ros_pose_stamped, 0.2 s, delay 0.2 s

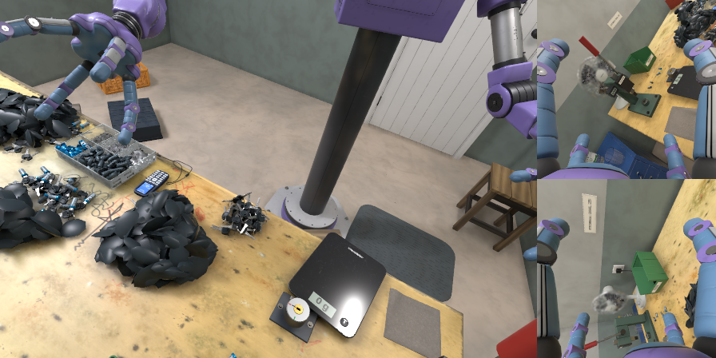R 695 -667 348, 96 -9 -27, -16 63 -76, 195, tips 0 -110 179, 109 0 179, 0 109 179, -109 0 179. L 761 210 325, 45 -88 -12, -89 -45 0, 195, tips 0 110 179, 110 0 179, 0 -110 179, -110 0 179. Camera 1093 -328 616, -72 3 -69, -10 98 14
right_pose: {position: {x: 0.6948, y: -0.6672, z: 0.3477}, orientation: {x: -0.319, y: 0.729, z: -0.291, w: 0.531}}
right_gripper: {position: 0.1954}
right_thumb: {thumb_x: 0.0000, thumb_y: -0.1096, thumb_z: 0.1789}
right_index: {index_x: 0.1095, index_y: 0.0000, index_z: 0.1790}
right_middle: {middle_x: 0.0000, middle_y: 0.1094, middle_z: 0.1790}
right_ring: {ring_x: -0.1094, ring_y: 0.0000, ring_z: 0.1790}
left_pose: {position: {x: 0.7610, y: 0.2097, z: 0.3249}, orientation: {x: 0.637, y: -0.392, z: 0.567, w: 0.346}}
left_gripper: {position: 0.1954}
left_thumb: {thumb_x: 0.0000, thumb_y: 0.1098, thumb_z: 0.1788}
left_index: {index_x: 0.1099, index_y: 0.0001, index_z: 0.1788}
left_middle: {middle_x: 0.0000, middle_y: -0.1099, middle_z: 0.1788}
left_ring: {ring_x: -0.1099, ring_y: 0.0000, ring_z: 0.1788}

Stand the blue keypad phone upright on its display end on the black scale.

right_pose: {position: {x: 0.6784, y: -0.6982, z: 0.2998}, orientation: {x: -0.357, y: 0.746, z: -0.353, w: 0.437}}
right_index: {index_x: 0.1094, index_y: 0.0000, index_z: 0.1790}
right_middle: {middle_x: 0.0000, middle_y: 0.1093, middle_z: 0.1790}
left_pose: {position: {x: 0.7612, y: 0.2097, z: 0.3250}, orientation: {x: 0.637, y: -0.392, z: 0.567, w: 0.346}}
